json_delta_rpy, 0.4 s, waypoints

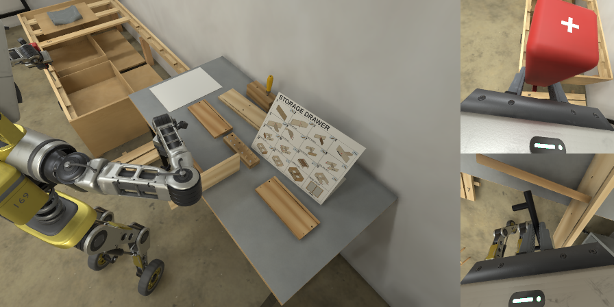R 323 -308 156, 1 1 -100, -3 -100 -1, 11. L 570 601 205, 45 57 -69, 79 -62 0, 42. Base. Camera -145 -750 1001, 55 23 -80, 38 -92 0

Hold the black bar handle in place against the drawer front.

{"right": {"position": {"x": -0.5, "y": -1.3, "z": 0.0}, "rotation": {"roll": 0.1, "pitch": 0.1, "yaw": 0.0}, "grip": 0.00}, "left": {"position": {"x": 1.5, "y": -2.2, "z": 0.7}, "rotation": {"roll": 0.2, "pitch": 0.0, "yaw": 0.0}, "grip": 0.01}, "base": {"forward": 72.5, "left": -7.3, "turn_left": -12.1}}
